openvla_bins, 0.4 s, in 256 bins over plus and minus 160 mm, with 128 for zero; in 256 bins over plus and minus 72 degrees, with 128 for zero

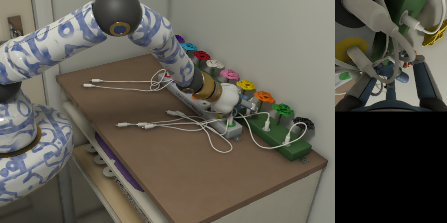R 238 -4 1265, 72 32 61, 56 -78 -26, 26, tips 0 29 102, 15 8 146, -16 8 146. Base. Camera 1585, 4 -83 -55

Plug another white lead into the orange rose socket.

124 119 120 128 128 128 48 128 128 128 128 128 128 128 128 128 128 128 128
